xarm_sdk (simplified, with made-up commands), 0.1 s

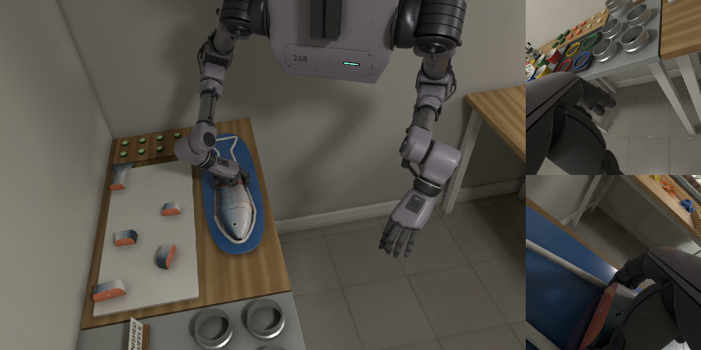R 72 -326 37, 0 0 -100, -51 86 0, 79, tips 15 1 125, 25 93 126, 5 96 126, -12 42 56, -28 39 51. L 219 235 150, 0 0 -100, -90 43 0, 96, tips 15 12 123, 26 -105 124, 5 -106 125, -16 -106 122, -40 -102 103. Base. Camera 967 214 1027, -67 -31 -68, -35 93 -8
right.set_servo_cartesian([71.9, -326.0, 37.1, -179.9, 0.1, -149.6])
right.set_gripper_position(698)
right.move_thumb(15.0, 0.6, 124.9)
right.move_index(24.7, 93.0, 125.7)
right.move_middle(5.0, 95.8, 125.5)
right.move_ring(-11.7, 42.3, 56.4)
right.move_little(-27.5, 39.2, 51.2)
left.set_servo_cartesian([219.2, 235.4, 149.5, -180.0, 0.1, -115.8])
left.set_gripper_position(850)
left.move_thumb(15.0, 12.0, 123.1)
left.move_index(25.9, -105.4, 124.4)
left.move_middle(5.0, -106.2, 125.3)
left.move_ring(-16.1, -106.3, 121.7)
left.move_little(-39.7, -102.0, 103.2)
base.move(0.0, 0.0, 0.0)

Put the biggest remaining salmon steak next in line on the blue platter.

right.set_servo_cartesian([73.9, -325.2, 34.2, -179.9, 0.1, -149.6])
right.set_gripper_position(581)
right.move_thumb(15.0, 2.1, 124.8)
right.move_index(24.7, 92.5, 125.7)
right.move_middle(5.0, 95.3, 125.5)
right.move_ring(-11.6, 42.8, 55.9)
right.move_little(-27.5, 40.2, 51.2)
left.set_servo_cartesian([219.5, 235.2, 149.3, -180.0, 0.0, -115.8])
base.move(0.0, 0.1, 0.0)
